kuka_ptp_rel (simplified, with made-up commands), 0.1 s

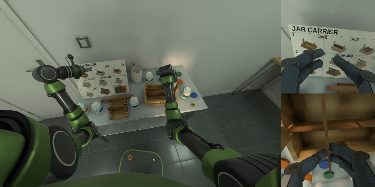R joints -13 27 90 -37 -102 -95, 657 -143 117, 22 12 -97, -19 98 8, 0, tips 0 -8 145, 12 8 146, -12 8 146. L joints 37 20 130 58 -106 89, 562 418 330, 74 20 -64, 26 -97 0, 18, tips 0 18 145, 12 -17 147, -12 -17 147. Torso joints 634. Base. Head 6 55. Camera 106 9 788, 56 6 -82, 10 -99 0

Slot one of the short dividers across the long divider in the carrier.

R: PTP_REL {A1 0.00, A2 -0.08, A3 0.03, A4 0.01, A5 0.04, A6 0.03}
